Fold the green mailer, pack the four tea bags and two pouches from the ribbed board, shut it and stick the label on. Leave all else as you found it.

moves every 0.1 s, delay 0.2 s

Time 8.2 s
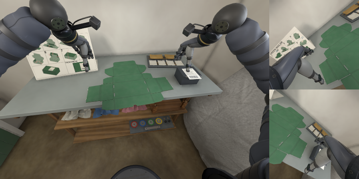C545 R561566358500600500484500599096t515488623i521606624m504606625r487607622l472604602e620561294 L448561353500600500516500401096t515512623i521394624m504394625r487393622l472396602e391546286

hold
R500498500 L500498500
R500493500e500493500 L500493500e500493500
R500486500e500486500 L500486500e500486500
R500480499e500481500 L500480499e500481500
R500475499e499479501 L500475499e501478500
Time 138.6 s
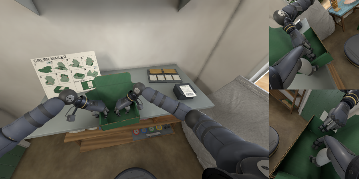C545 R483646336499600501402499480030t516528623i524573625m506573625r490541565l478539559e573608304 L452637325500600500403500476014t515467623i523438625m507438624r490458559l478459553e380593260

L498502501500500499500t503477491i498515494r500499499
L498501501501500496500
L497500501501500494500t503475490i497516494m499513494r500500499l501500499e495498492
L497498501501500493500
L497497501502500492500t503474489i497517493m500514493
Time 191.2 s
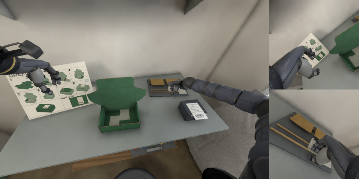C545 R578643384500600500503500600015t515530624i521561625m504561625r488559622l473562609e619573293 L424566316500600500516500401040t515481624i524426625m506426625r490460566l479461560e369558256

R500499502t500504500i500495500m500495500r500495500l500496500
R500500501t500504500i500495500m500494499r500494500l500496500
Rt500504500i500495500m500494499r500494500l500496500
Rt499504500i500495500m500494499r500494499l500496500
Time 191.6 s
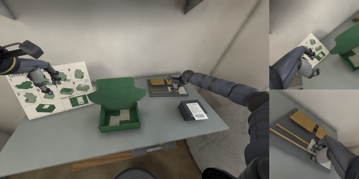C545 R578643385500599488503512599006t516535624i521556626m504557626r487553622l472556609e615571298 L424566316500600500516500401040t515481624i524426625m506426625r490460566l479461560e369558255

R500500498t499505500i500494499m500494499l500496500
R500496499t500506500i500494499m500494500l500496500
R500493499t500507499i500493498m500494499l500496500
R500490500501500501500t500508499m500495499
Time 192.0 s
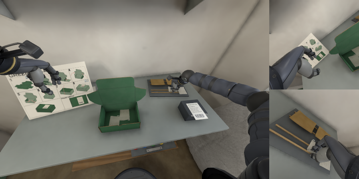C545 R578642385500599488503512599000t515538625i522553626m504552626r487548622l472551609e615571298 L424566316500600500516500401040t515481624i524426625m506426625r490460566l479461560e369558255

R500488501502500501500t501507498i499495499m501498499
R500480503504500500500t502513496i498493497m501497498
R500471504506500499500t502518493i498489496m501495497
R500464504508500500500t502520493
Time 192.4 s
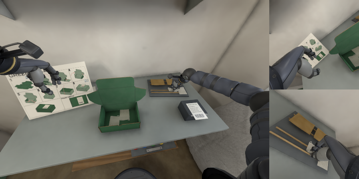C545 R578636386500600491503509600000t514538626i521551626m504550626r487547621l472549609e616569296 L424566316500600500516500401040t515481624i524426625m506426625r490460566l479461560e369558256

R500462504508500500500
R500475503
R500491501
R500500500500500500500
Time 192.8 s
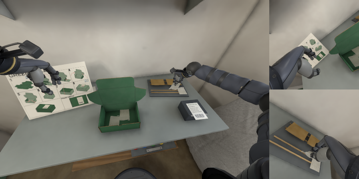C545 R578622388500600501503499600000t514538626i521551626m504550626r487547621l472549609e619566294 L424566316500600500516500401040t515481624i524426625m506426625r490460566l479461560e369558256

hold
hold
hold
hold
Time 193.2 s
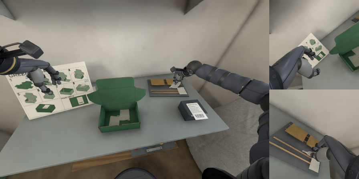C545 R578622388500600501503499600000t513538625i521551626m504550626r487547621l472549609e619566294 L424566316500600500516500401040t515481624i524426625m506426625r490460566l479461560e369558256

hold
hold
hold
hold
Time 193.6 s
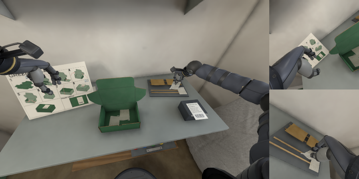C545 R578623388500600501503499600000t513538625i521551626m504550626r487547621l472549609e619566294 L424566316500600500516500401040t515481624i524426625m506426625r490460566l479461560e369558256

hold
hold
R489497485500499500500
R479494468500498500500
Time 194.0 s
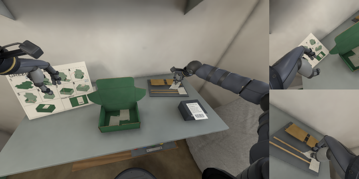C545 R578622388500600501503499600000t513538625i521551626m504550626r487547621l472549609e619566294 L424566316500600500516500401040t515481624i524426625m506426625r490460566l479461560e369558256

R474492459500497500500e513493484
R473492456500497500500
R472493456500497500500
R471494457499497500500
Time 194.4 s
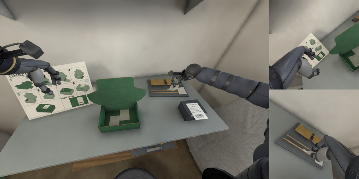C545 R568620372500600501499499600000t513538625i521551626m504550626r487547621l472549609e624564288 L424566316500600500516500401040t515481624i524426625m506426625r490460566l479461560e369558256

R470493457499497500500
R470492457499496500500
R468492459499496500500
R464492462499496500500
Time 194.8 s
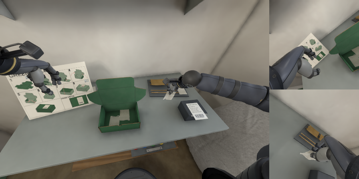C545 R555617353500600501494499600000t514538625i521551626m504550626r487547621l472549609e626564285 L424566316500600499516500401040t515481624i524426625m506426625r490460566l479461560e369558255

R460493467499495500500e488501519
R458493471499494500500e480499526
R455492474499494500500
R453493476499494500500
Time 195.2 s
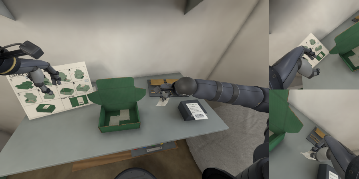C545 R538613338500600501487499599000t514538625i521551626m504550626r487547621l472549609e620564293 L424566316500600500516500401040t515481624i524426625m506426625r490460566l479461560e369558256

R451495480499495500500
R450496484500497500500e454502538
R449498488
R448500491
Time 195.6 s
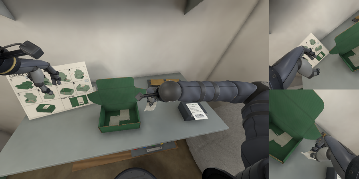C545 R517611329500600500480500598000t514538625i521551626m504550626r487547621l472549609e603566309 L424566316500600500516500401040t515481624i524426625m506426625r490460566l479461560e368558256

R448501493
R449503495499501501500
R455514496e450508512
R463527497500501500500
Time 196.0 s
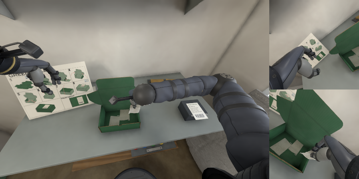C545 R495611326500600500481500598000t514538625i521551626m504550626r487547621l472549609e579569320 L424566316500600500516500401040t515481624i524426625m506426625r490460566l479461560e369558256

R479539499
R493548499
R500549500e501524494
R501543500e501520494
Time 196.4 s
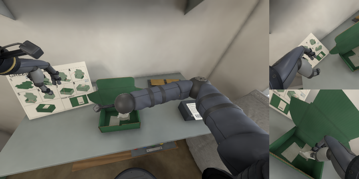C545 R485627325501600499482501598000t514538625i521551626m504550626r487547621l472549609e568577321 L424566316500600500516500401040t515481624i524426625m506426625r490460566l479461560e369558256

R501525500e502512496
hold
hold
R500500500
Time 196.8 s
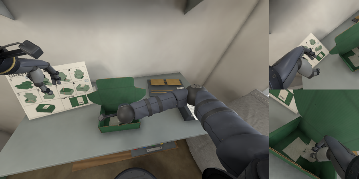C545 R485639325500600499481501598000t514539625i521551626m504550626r487547621l472549609e568583319 L424566316500600500516500401040t515481624i524426625m506426625r490460566l479461560e369558256

hold
hold
hold
hold
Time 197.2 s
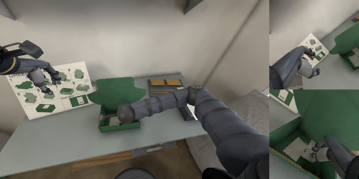C545 R484639325500600500482500598000t514539625i521551626m504550626r487547621l472549609e568583319 L424566316500600500516500401040t515481624i524426625m506426625r490460566l479461560e369558256

R501505500t503517494i499492497m500496498r500501501l500501501
R501510500t502505497i500502500m500505500r499509501l498508502
R501508500t501489499i500515501m500514500r499521501l498518501
R500503499t501480500i499522500m500526502r499524500l500525500
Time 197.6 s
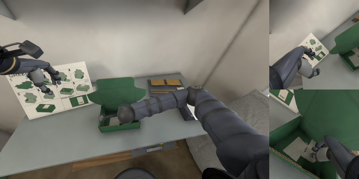C545 R485641326500600500482500598000t514539625i522551626m504551626r487550622l471551610e568584319 L424566316500600500516500401040t515481624i524426625m506426625r490460566l479461560e369558256

Rt501480500i499520499m500519500r501517500l502518499
Rt500489500r501509499l502509499
R500500500i500505499l501504499
R500498500
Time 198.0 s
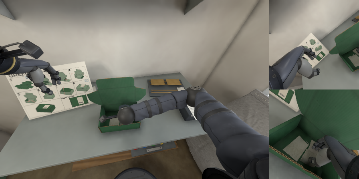C545 R485642325500600500482500598038t515520624i521573626m504574626r487574622l472575610e568584319 L424566316500600500516500401040t515481624i524426625m506426625r490460566l479461560e369558256

R500488500
R500475500
R504464499e503479506
R510457498
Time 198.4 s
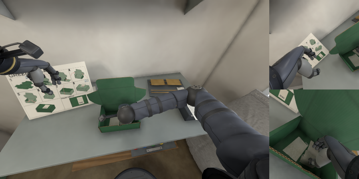C545 R485637325500600500482500598040t515519625i521575625m504574626r487575621l472577609e568582319 L424566316500600500516500401040t515481624i524426625m506426625r490460566l479461560e369558256

R524460499
R538469500500499500500
R549481502e553483488
R554491505500499500500
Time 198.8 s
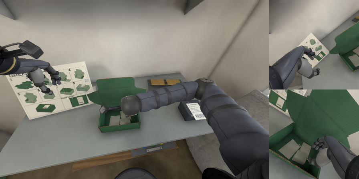C545 R495620325500600500481500598040t515519625i521575625m504574626r487575621l472577609e579573320 L424566316500600500516500401040t515481624i524426625m506426625r490460566l479461560e369558256

R555496507
R554498510
R553499513e555489461
R553500517500502500500e550488458
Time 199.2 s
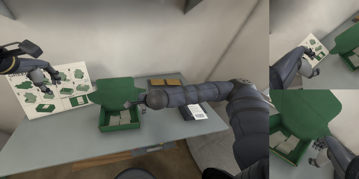C545 R518617328500600500480500598040t515519625i521575625m504574626r487575621l472577609e604568308 L424566316500600500516500401040t515481624i524426625m506426625r490460566l479461560e369558256

R552501520500504500500e540491459
R550503523500504500500e533492461
R549504525500504500500e527491464
R548504527500505500500
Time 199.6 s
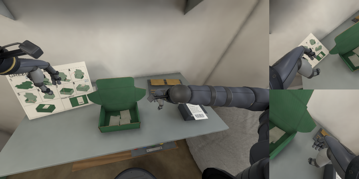C545 R540618336500600500484500599040t515519625i521575625m504574626r487575621l472577609e623564290 L424566316500600500516500401040t515481624i524426625m506426625r490460566l479461560e368558256

R546504530501505500500
R544504533501504500500
R541505536500503499500
R539505539500503499500
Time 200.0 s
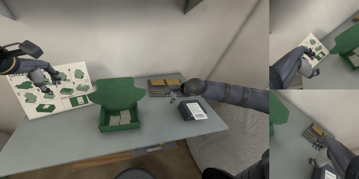C545 R560620349500600500491499600040t515519625i521575625m504574626r487575621l472577609e630562279 L424566316500600500516500401040t515481624i524426625m506426625r490460566l479461560e369558256

R537505541501503500500
R536505541501503500500
R536506540
R537506540501502500500e493500513
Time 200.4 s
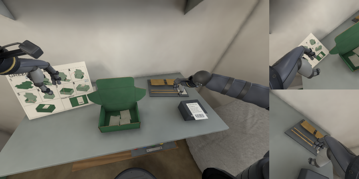C545 R577622366500600500495500600040t515519625i521575625m504574626r487575621l472577609e629562280 L424566316500600500516500401040t515481624i524426625m506426625r490460566l479461560e369558256

R536508541501503500500
R534511539501503500500
R524524527
R513532514
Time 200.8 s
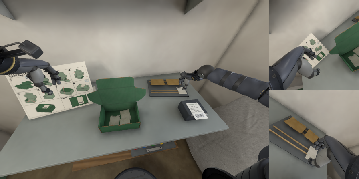C545 R593626384500600501498499600040t515519625i521575625m504574626r487575621l472577609e625563286 L424566316500600500516500401040t515481624i524426625m506426625r490460566l479461560e369558256

R504524504
R501508500
hold
hold
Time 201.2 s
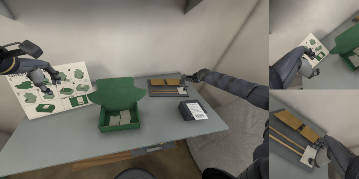C545 R596635388500600501498499600040t515519625i521575625m504574626r487575621l472577609e623567289 L424566316500600500516500401040t515481624i524426625m506426625r490460566l479461560e368558256

R500505491502501500500t500502500i500497501m500498500r500498500l500498500
R501511483503501500500t501506499i500499500
R501514481503500500500t500502500i500498500r500498500
R501513486503500500500
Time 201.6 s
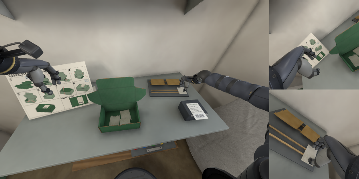C545 R597637384500600504499496600036t515521624i521573626m504573626r487574621l472575609e625567286 L424566316500600499516500401040t515481624i524426625m506426625r490460566l479461560e369558255

R500515492502500500500
R499515497
R500509499
hold
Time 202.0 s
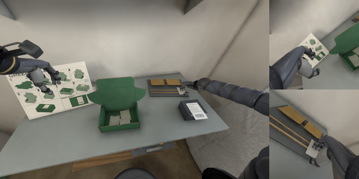C545 R597643380500600507499493600036t515521625i521572625m504572626r487573621l472575609e627568283 L424566316500600500516500401040t515481624i524426625m506426625r490460566l479461560e369558256

R500501499
hold
hold
Rm501500500
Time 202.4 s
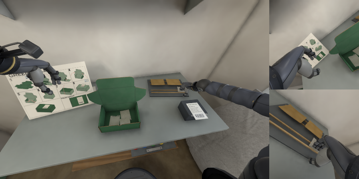C545 R597644380500600507499493600036t515521625i521572625m504572625r487573621l472575609e626569283 L424566316500600500516500401040t515481624i524426625m506426625r490460566l479461560e369558256

R500501500
Rt500502500i501498500m500498500r500498500l500498500
R500501502501500500500t500505500i500495500m500495500r500495500l500495500
R500501504502500500500t500505500i500495500m500495500l500495500
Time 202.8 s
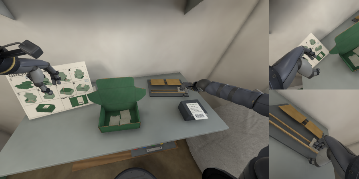C545 R597644380500600507499493600035t515522625i521572625m504572625r487572621l472575609e626569283 L424566316500600500516500401040t515481624i524426625m506426625r490460566l479461560e369558256

R500501505502500500500t500505500i500495500m500495500r500495500l501495500
R500502505502500500500t500502500i500495500m500494500r500495500l501495500
R500502505502500500500i500495500m500495500r500495500l500495500
R501502505502500500500i500494500m500494500r500495500l500495500
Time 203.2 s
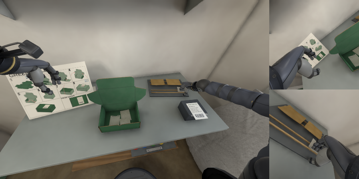C545 R597643382500600509499491600031t514520625i521566626m504566626r487566622l473568609e626569284 L424566316500600500516500401040t515481624i524426625m506426625r490460566l479461560e369558256

R502502507495500500500t501505499i500494500m500494499r500495500l500495500
R502501509483500500500i500494500m500494500r500495500l500495500
R500499508481500500500i500493500m500494500r500495500l500495500e483495525
R499499505488499500500i500494500m500495500r500495500l500495500e488494517
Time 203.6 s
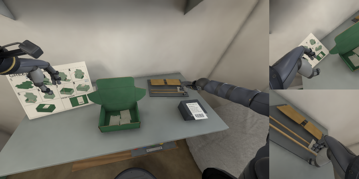C545 R597643384500600499500501600024t515521625i521559626m504560625r487560622l472562609e623569289 L424566316500600500516500401040t515481624i524426625m506426625r490460566l479461560e369558256

R499499502495500500500i500493500m500495500r500495500l500495500e494498508
R500499501i500493499m500495500r500495500l500494500
Ri500492498m500494500r500495500l500494500
Rm500493499r500495500l500494500
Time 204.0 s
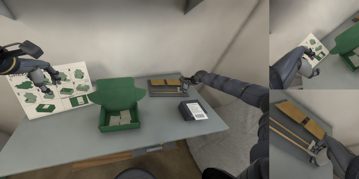C545 R597643385500599488499512599015t515524624i521554627m504554626r487554622l472555609e620568293 L424566316500600500516500401040t515481624i524426625m506426625r490460566l479461560e369558256

R500497500t500505500m500499499r500495500
R500493499t500512498i499494498m500498498
R500490499t501517497i499492497m500496498
R500489500502500500500t501516496i499493497m500496499
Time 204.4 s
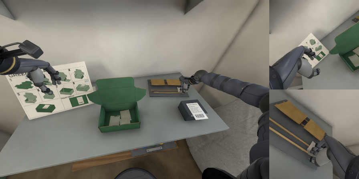C545 R597642385500599488499512599004t515529624i521546624m504549625r487548622l472549609e620567293 L424566316500600500516500401040t515481624i524426625m506426625r490460566l479461560e369558255

R500483502503500500500m500496499
R500474502505500500500t501513496m500497499
R500466502507500500500t501513496
R500461502508500500500m501498499
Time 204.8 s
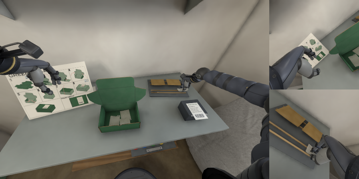C545 R596634385500600492499508600000t515533624i521547625m504545624r487547622l472549609e622565290 L424566316500600500516500401040t515481624i524426625m506426625r490460566l479461560e369558255

R500470502506500500500
R500487501
Rm500497499
hold
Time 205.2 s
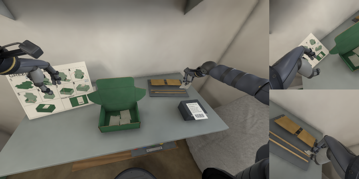C545 R597622387500600501499499600000t515534624i521547625m505546624r487547622l472549609e625562287 L424566316500600500516500401040t515481624i524426625m506426625r490460566l479461560e369558256

hold
hold
hold
hold
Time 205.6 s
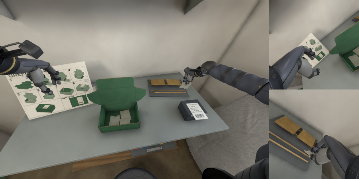C545 R597622386500600501499499600000t515534624i521547625m504545624r487547622l472549609e625562287 L424566316500600500516500401040t515481624i524426625m506426625r490460566l479461560e369558256

hold
hold
hold
hold
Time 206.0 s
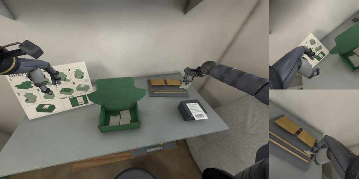C545 R597622386500600501499499600000t515534624i521547625m504545624r487547622l472549609e625562287 L424566316500600500516500401040t515481624i524426625m506426625r490460566l479461560e369558256

R487497485501499500500
R473495471500498500500
R466493462500498500500
R464492460500498500500e509494485
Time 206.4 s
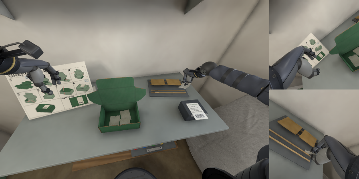C545 R591622380500600501498499600000t515534624i521547625m504545625r487547622l472549609e627562284 L424566316500600499516500401040t515481624i524426625m506426625r490460566l479461560e368558255

R463493460500497500500e507493488
R463493461499497500500
R464493461499498500500
R463493461499497500500
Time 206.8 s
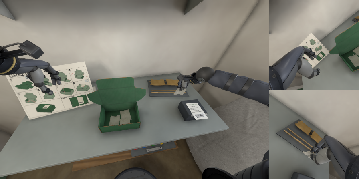C545 R575618363500600501494499600000t515534624i522548625m504545625r487547622l472549609e630560278 L424566316500600500516500401040t515481624i524426625m506426625r490460566l479461560e369558256

R461493463499497500500
R459493465499497501500
R456493468499496501500
R454493472499496500500
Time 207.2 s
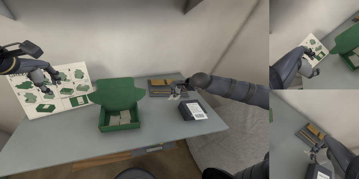C545 R558615347500600501490499600000t515534624i522548625m504545625r487547622l472549609e629560280 L424566316500600500516500401040t515481624i524426625m506426625r490460566l479461560e369558256

R452493475499496500500e479501533
R451494477500495500500e475500536
R450494479500495500500e469501539
R450495481499496500500e461502541
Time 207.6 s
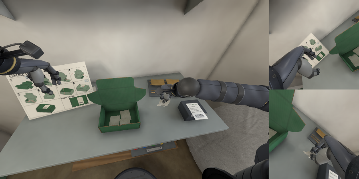C545 R537612336500600501484499599000t515534624i522548625m504545625r487547622l472549609e621561292 L424566316500600500516500401040t515481624i524426625m506426625r490460566l479461560e369558256

R448495484499497500500e454502542
R447497486e449504540
R447499489500499500500e444502536
R446501492
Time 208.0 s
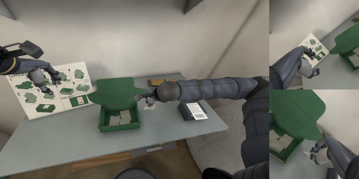C545 R515611328500600500480500598000t515534624i522548625m504545625r487547622l472549609e601562310 L424566316500600500516500401040t515481624i524426625m506426625r490460566l479461560e368558255

R446501494
R446500495500501501500
R446501494e441502513
R447503494500501500500e441501508
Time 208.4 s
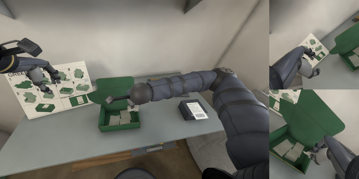C545 R492610326500600500480500598000t515534624i522548625m504545625r487547622l472549609e576563322 L424565316500600500516500401040t515481624i524426625m506426625r490460566l479461560e369558256

R451512495500501500500e447507503
R459525495500501500500e457514499
R476538498
R492548500
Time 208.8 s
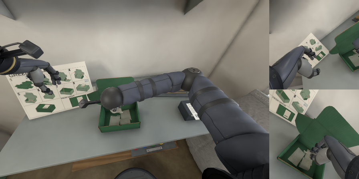C545 R471616324501600499481501598000t515534624i522548625m504545625r487547622l472549609e553566324 L424566316500600500516500401040t515481624i524426625m506426625r490460566l479461560e369558256

R500550500
R502544500e501522495
R501527500
hold
